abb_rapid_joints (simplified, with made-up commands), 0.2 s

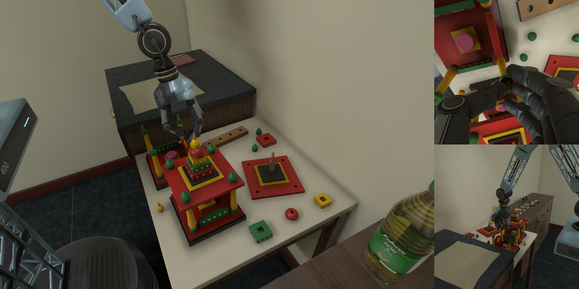R joints -37 33 -35 125 17 22 3, 606 20 931, 12 -18 -98, 97 -17 16, 7, tips 0 -13 174, 30 8 177, 0 17 179, -30 5 177. Torso joints 533. Base. Camera 504 -579 1364, 24 74 -63, 93 -36 -7
MoveAbsJ [-37.0,32.5,-34.6,125.5,17.5,21.9,2.6], v10, fine, tool0;
g_MoveTo 6.6;
Set_thumb [0.0,-13.2,173.6];
Set_index [30.3,7.7,176.9];
Set_middle [0.0,16.7,179.3];
Set_ring [-30.3,5.2,176.8];
Set_torso [532.8];
Set_base [0.0,0.0,0.0];

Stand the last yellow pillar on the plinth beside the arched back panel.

MoveAbsJ [-39.3,30.9,-37.7,124.9,17.2,24.7,2.2], v150, fine, tool0;
g_MoveTo 9.7;
Set_thumb [0.0,-15.8,173.6];
Set_index [30.3,10.4,176.9];
Set_middle [0.0,19.1,179.0];
Set_ring [-30.3,7.8,176.8];
Set_base [0.1,0.0,0.0];
